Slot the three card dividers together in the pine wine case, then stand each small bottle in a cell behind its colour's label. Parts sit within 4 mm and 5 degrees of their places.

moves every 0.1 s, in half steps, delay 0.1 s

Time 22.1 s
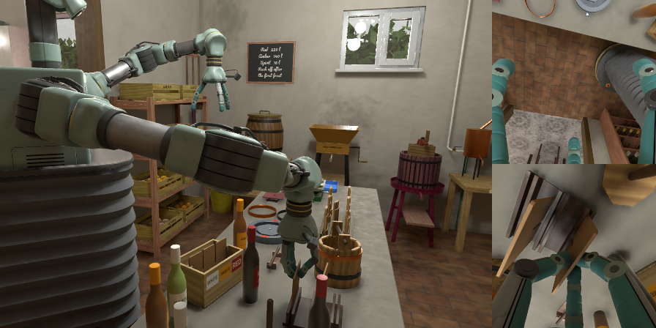C512 R531605430500600500405500531004t500488647i507504648m492505647e491526374 L470515569500600500541500409142t500582647i571459647m429459647e401471576

R498494499t500526484i472483474m529483475
R498478499i473483476m527483477
R498458499
R498432499500496500500
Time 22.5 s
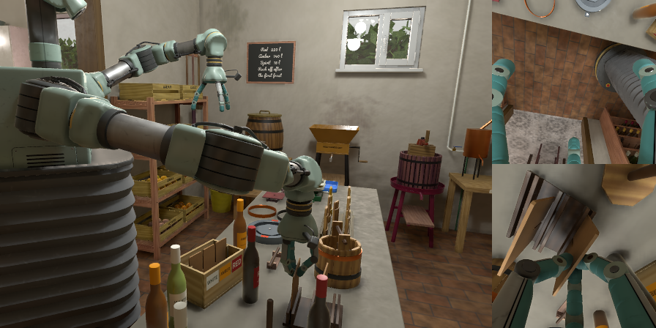C512 R531604430500600500405500531000t500491646i505504646m495504645e492526374 L470515569500600500541500409142t500582647i571459647m429459647e401471576

R496410499500492500500
R496386499500480500500
R496370501500468500500e506418495
R493358502500458500500e504414499
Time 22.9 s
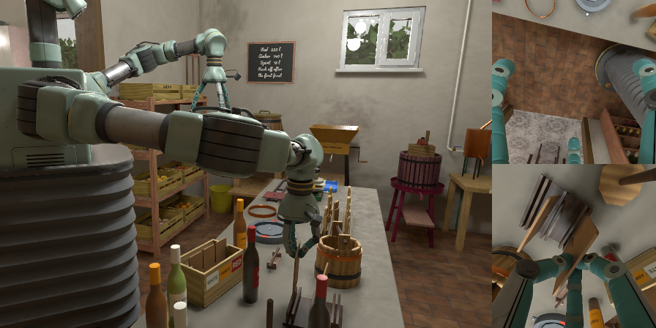C512 R531590430500600500403500525000t500491646i505504646m495504645e492519372 L470515569500600500541500409142t500582647i571459647m429459647e401471576

R489354501498454499500
R477352506500452500500
R464358510500452500500
R440372520499452502500
